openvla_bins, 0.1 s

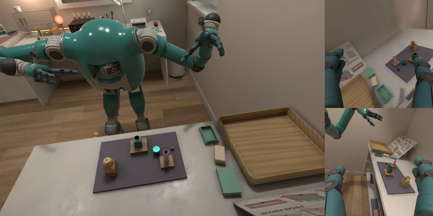R -407 -136 684, 99 16 -5, -11 38 -92, 126, tips 0 -75 146, 12 74 147, -12 74 147. L 140 -192 603, -33 79 -51, -80 6 60, 126, tips 0 75 145, 12 -74 147, -12 -74 147. Base. Camera 604, -6 -74 -67

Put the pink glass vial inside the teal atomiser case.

128 128 128 128 128 128 255 128 128 128 128 128 128 128 128 128 128 128 128 128 128 128 255 128 128 128 128 128 128 128 128 128 136 140 130
